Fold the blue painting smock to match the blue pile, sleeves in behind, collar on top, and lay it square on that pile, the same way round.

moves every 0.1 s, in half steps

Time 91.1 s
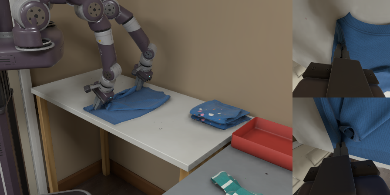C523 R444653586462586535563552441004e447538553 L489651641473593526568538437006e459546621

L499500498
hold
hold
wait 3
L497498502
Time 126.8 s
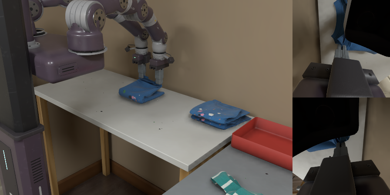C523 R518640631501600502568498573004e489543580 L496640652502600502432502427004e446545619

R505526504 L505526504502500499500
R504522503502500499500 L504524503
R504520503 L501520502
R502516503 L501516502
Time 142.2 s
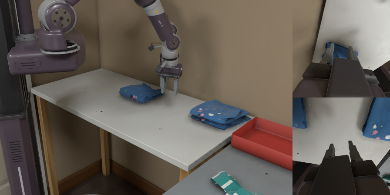C523 R526629571503599512593501462046e486517544 L528628617500600500456500410046e479521612

R474504528508512498500 L489504513500470500500
R473504526509514500500 L488504511500472500500
R472504527509514500500 L490504510500472500500
R473504529508512498500 L491504509500470500500
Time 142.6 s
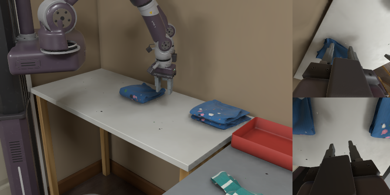C523 R521630576506598517589503454046e483516546 L526630620500600500474500403046e478521614

R471506530508512498500 L491504509502470499500
R471506530509512500500 L490506510502470499500
R472506532509512500500 L490506510500470500500
R474506531508510498500 L491506509500472500500
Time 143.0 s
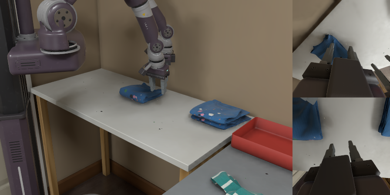C523 R515632584509597523584505445046e479517549 L524631622500600500500500400046e478522615

R474506531508508498500 L491506509503472501500
R475506533508508498500 L491506509505470502500
R476506532506508499500 L491506509505470502500
R478506531505506497500 L491508509503472501500
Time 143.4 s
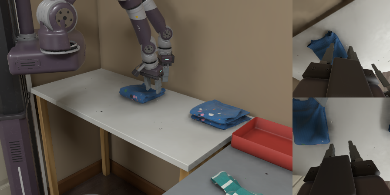C523 R510633592512596527580507440046e475519552 L523633625499600502523503403046e478523616

R478508531505506497500 L491508509503472501500
R479508532506506499500 L492508507504472503500
R480508530506506499500 L494508506504474503500
R482506529506506499500 L494508506504474500500
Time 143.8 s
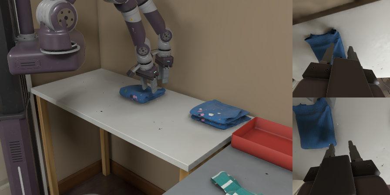C523 R505636599515594530577508437046e471522555 L521635627497600504542505410046e478525617

R482506526504506500500 L492508507504476500500
R484504525503506498500 L492508507504476503500
R488504523505506497500 L494508506504478503500
R487504521 L496508505503478501500
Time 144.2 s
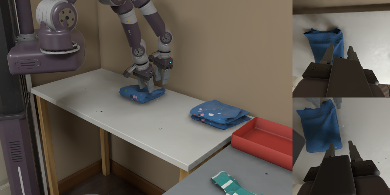C523 R502637605517593532574509434046e468525558 L520638628494600506558508419046e479527617

R486504517504502500500 L495508503503480501500
R490504515503504498500 L495508503503480501500
R492502511502504499500 L497506502503482501500
R493502508 L497504502503484501500
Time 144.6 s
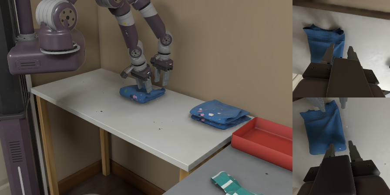C523 R500638608518592533573510432046e466526560 L519640629493600507570510429046e479530617

L497502502
R496498500502500499500
R497498499
hold
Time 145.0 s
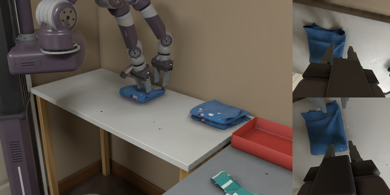C523 R500639609519592534572510432046e465527560 L519640630492599507572511432046e479530618

hold
hold
R501498497 L501498497
L500498496
hold
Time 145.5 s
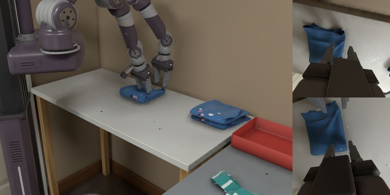C523 R500639609519592534573510432046e465527560 L519640629492599507572511432046e479530617

hold
hold
R499502498 L497500499
R499504498 L498504501
R497508499 L498508501
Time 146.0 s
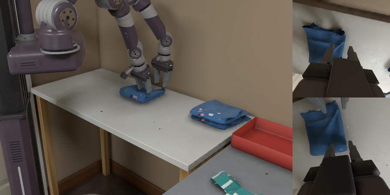C523 R500639609519592534573510432046e465528560 L519641630492599507572510432046e479531618

R497512499 L496510500
R497516499 L494514501
R498518501 L495518503
R497522499 L497518502
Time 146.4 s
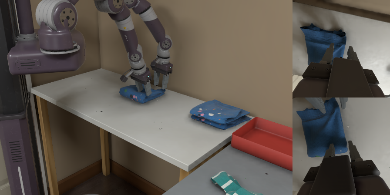C523 R500644609519592534573510432046e466531560 L519645631492599507572511432046e479534618

R500522500 L497520499502498499500
R499524498 L499522498
R499522498 L499522498
R497520499 L499520498
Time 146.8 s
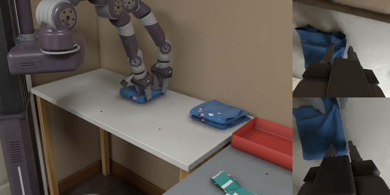C523 R500649609519592534573510432046e466537560 L519650631492599508573511432046e480538618

R496520497 L499518498
R498518497 L499514498
R499514498500500500500 L496514497
R499512498 L499510498
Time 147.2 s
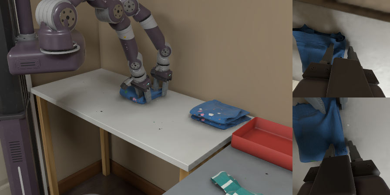C523 R500652610518592534573511432046e466540560 L518654630492599508573511432046e480542618

R499510498 L499506498
hold
L500500500
hold
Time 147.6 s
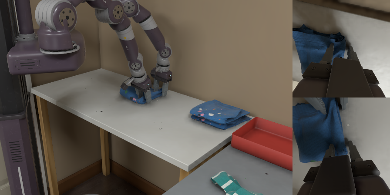C523 R500652610518592535573511432046e466541560 L519655630492599508573511432046e480543618

hold
hold
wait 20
R496508500501500502460 L497500502500500500460
R494508501506500506460 L495502503500500500460
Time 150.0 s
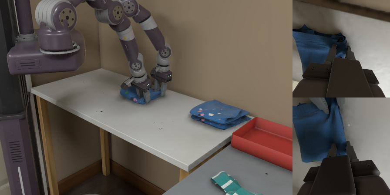C523 R500652610516592536572514432018e466541560 L518655631492599508573511432017e480543618

R494508501507500508467 L493502504501500502468
R495512498506500506500 L493502504
R493510499502500503500 L494502506
R489510501 L492500507
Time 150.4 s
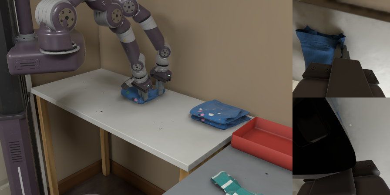C523 R499652611513591540572519433009e465544556 L517654632492599508573512432007e480543619

R490510503 L491500508
R489508501 L490500506
R489508501
L495502503
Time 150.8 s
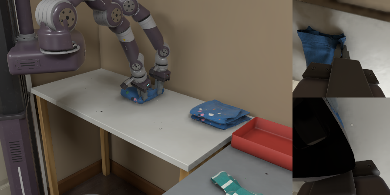C523 R498652612513591539572519433009e464543557 L516654633492599508573512432007e479542619

hold
L497500502
hold
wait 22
R493504499 L497496502
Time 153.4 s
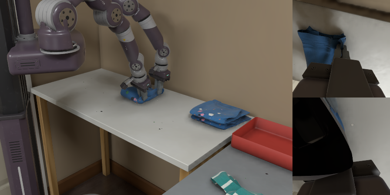C523 R498652612513591539572519433009e464543557 L516654633492599508573512432007e479542620

R491498500 L497492502
R491492500497500499500 L495486503
R493484499 L494480501499500498500
R494478501498500497500 L496474500
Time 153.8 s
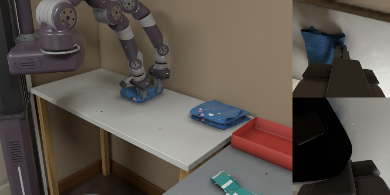C523 R497650612514591538572518433008e464541558 L515652633492599508573511432007e479539620

R494474501496500497500 L496472500
R495472503496500497500 L494472501499500498500
R497472502498500497500 L497474502
R496474500498500497500 L497476502
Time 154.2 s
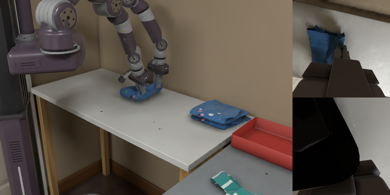C523 R496644613516592536572514432008e463534560 L515646634494600507573509432007e478533621

R494476501 L496478500498500501500
R496482500497500499500 L497482499
R497486499 L497486499499500498500
hold
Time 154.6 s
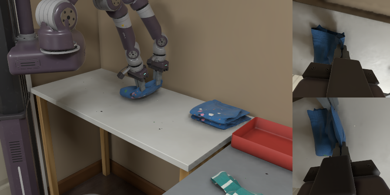C523 R496640614517592535572512432008e464529562 L515642634494600506573508432007e477529621

hold
L499498498
R498498497
hold
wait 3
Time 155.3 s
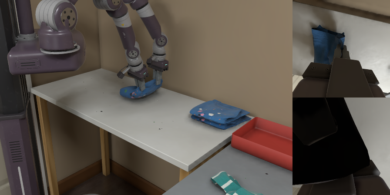C523 R496640614517592535572512432008e464529562 L514642634494600506573508432007e477529621

R497494499499500498500 L497492499
R494490501 L494488501
R493484504499500498500 L493484504
R491482505498500497500 L491480505499500498500
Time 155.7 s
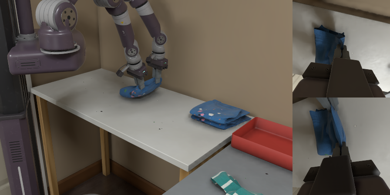C523 R495638614518592534572511432008e463526564 L514640635494600506573508432007e477527622

R491478505 L491476505
R491476505496500497500 L491472505499500498500
R491472505496500497500 L491470505497500499500
R489470504496500497500 L491468505497500499500
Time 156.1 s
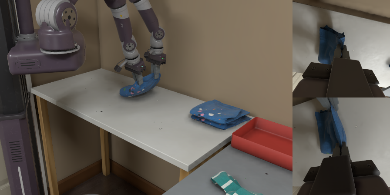C523 R493634616520593532573508432008e463520568 L512635637496600504573506432007e475521623

R491466505497500495500 L491464505499500498500
R493464504497500495500 L492462502499500498500
R496462500496500497500 L496460500498500497500
R497460499496500497500 L497458499496500497500
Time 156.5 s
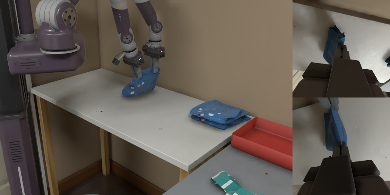C523 R492625617523593530573504431008e463511572 L511626638498600503573503432007e472514624

R499458498498500497500 L497456499497500499500
R500456500498500497500 L500456500499500498500
R500454500496500497500 L500456500499500498500
R499456498496500497500 L500456500496500497500
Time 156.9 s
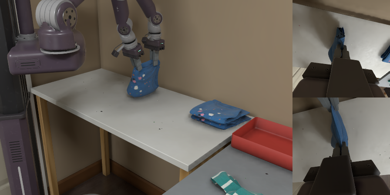C523 R492616617525593528573501431008e462501574 L511617638500600501573501432007e469506624

R502454499498500497500 L501456497
R503456498498500497500 L503456496499500498500
R505458497496500497500 L504458495499500498500
R506460494 L506460494496500497500
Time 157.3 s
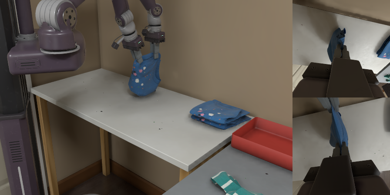C523 R493607617527593526573498431008e460494571 L512608638501600499573498432007e466500624

R507464492497500499500 L506464494
R508466493 L508466493499500498500
R508468493498500497500 L509468492499500498500
R507470492 L507470492499500498500
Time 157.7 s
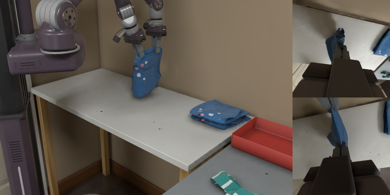C523 R495600616528593525573497431008e459489568 L514602637503600498573497432007e464496623

R505474493499500498500 L507474492499500498500
R505478493499500498500 L506478494499500498500
R506484494 L504482495
R504486495499500498500 L504486495499500498500
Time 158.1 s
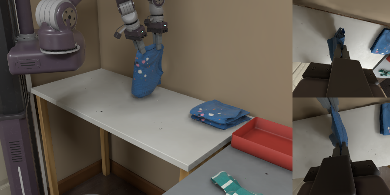C523 R497596615529593524573495432008e459487566 L515597636504600497573495432007e463494622

hold
hold
hold
hold
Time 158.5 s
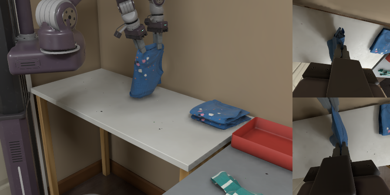C523 R497595615529593524573495432008e458486565 L516596636504600497573495432007e463494622

hold
hold
hold
R498498497
hold
hold
R498498497
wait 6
R498494497 L499492498
R498482497e502486499 L499480498e501486502
R498466497e503470501 L498466497e501470502
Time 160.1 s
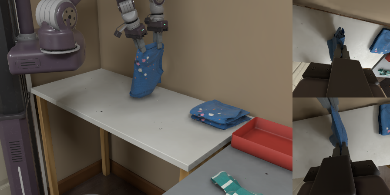C523 R497593615529593524573495431008e458485565 L516595636504600497573495432007e462492622

R498452497e500458500 L498452497e500460500
R498448497e499454498 L498448497e498456501
R498450497e499456498 L499448498e500456500
R498456497e500460500 L499456498e501460502
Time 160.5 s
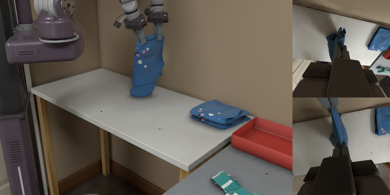C523 R497583615529593524573495431008e458475564 L516584636504600497573495432007e462482622

R499460498e501462502 L499460498e501464502
R499458498e501462502 L499458498e501462502
R498464497e502464503 L498462497e504464503
R496478497e504474507 L498476497e506474503
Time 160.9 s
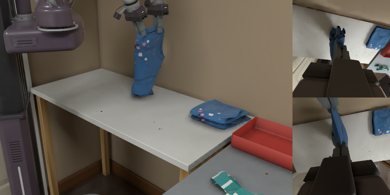C523 R497574615529593524573495431008e458466564 L516576636504600497573495432007e462474622

hold
R498498497 L499498498
hold
hold
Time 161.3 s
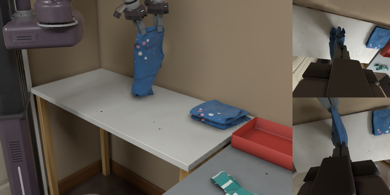C523 R497574615529593524573495432008e459465565 L516575636504600497573495432007e463473622

hold
hold
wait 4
R491502496 L491502496499500498500
R482506496499500498500 L482506496
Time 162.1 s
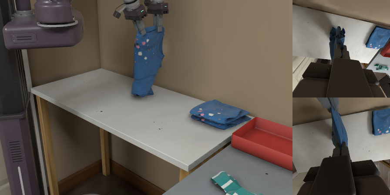C523 R496574615529593524573495431008e458465565 L515576636504600496573494432007e462472622

R473510497496500497500 L473510497496500497500
R468514495495500496500 L468514495495502496500
R463520495494498494500 L464518497495502496500
R460524497494498494500 L461522499495500496500
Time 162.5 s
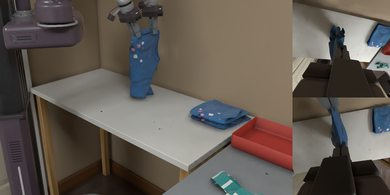C523 R490578615532592521573490432008e455466569 L509579636507600493573490432007e460471624

R458528498495500496500 L457526501494500494500
R457530501495500496500 L455528502494500494500
R456532504495500496500 L456530504495500496500
R456534504497500495500 L459534505495500496500
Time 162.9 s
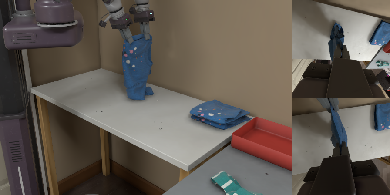C523 R481585616535592517572485433008e449471574 L500586637511599489572485432007e456472627

R459534505497500495500 L462534505497500495500
R464532506495500496500 L463532507497500495500
R469530506 L467530507
R473526506499500498500 L473526506496500497500
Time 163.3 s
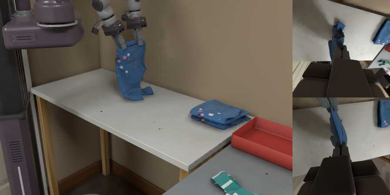C523 R473592618538591515572481433008e444477580 L492594639514598487572481433007e454476631

R480522505499500498500 L480520505
R485516502499500498500 L486514503499500498500
R490508499 L491506500
hold
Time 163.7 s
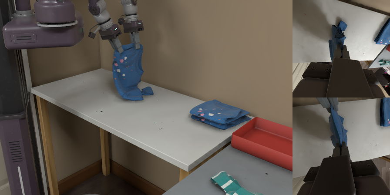C523 R470596620539591514571480433008e441481583 L489598640515598485571479433007e453479633

hold
hold
L499498498
R499498498499500498500 L501498497
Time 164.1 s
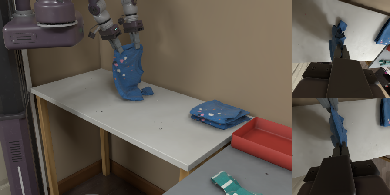C523 R470596619539591514571480433008e441481583 L489598640515598485571479433007e453479633

R503498496 L503498496 B499500500
R505498493 L506498494 B498501502
R509498491 L510496490499502498500 B496503503
R512498489500502500500 L514496488 B495504504
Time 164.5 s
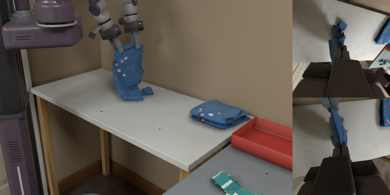C523 R470596619539591514572479433008e441481583 L489597640515598485571479433007e453479633

R515496487 L518498487500502500500 B494504505
R522496486500502500500 L523498485502504499500 B492505507
R527498483500504500500 L530498481 B491506508
R528498480 L531498478499504498500 B490506508
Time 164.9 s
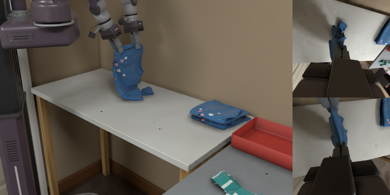C523 R471596619539591514572480433008e441480584 L489598640515598486571479433007e451480633

R532498480499504498500 L534496479 B489507509
R534498479499506498500 L537496477500504500500 B488508510
R534498479 L539496476500504500500 B488508510
R536498475500504500500 L541498475500504500500 B487508511
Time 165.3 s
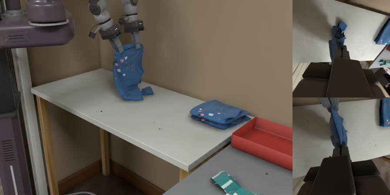C523 R471596620539591514572479433008e440480585 L490598640515598485571479433007e448482633

R538498474502504499500 L542498472499504498500 B486509511
R538498474502506499500 L544496473501506497500 B486509511
R538498474 L543496474 B487509511
R539498476499504498500 L542498472500504500500 B487508512
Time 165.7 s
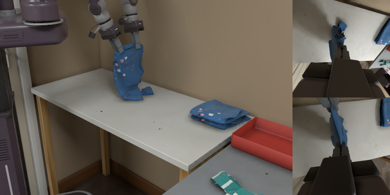C523 R471596619539591515572480433008e439479587 L490597640515598486571479433007e443484633

R539498476499506498500 L543498474500504500500 B487508511
R536498475 L541498475499506498500 B487508511
R533498477500504500500 L537498477 B488508510
R530498481500504500500 L534496479499504498500 B488507509
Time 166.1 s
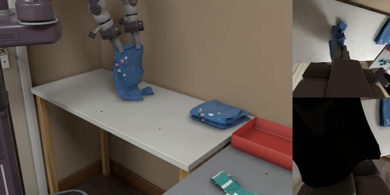C523 R471596619539591514571479433008e437479587 L490598640515598485571479433007e439488634

R529498482500504500500 L532496480 B489507509
R526498481 L529498479500502500500 B491506508
R522498483500504500500 L527498483502504499500 B492505507
R522500486 L522498486 B493505506
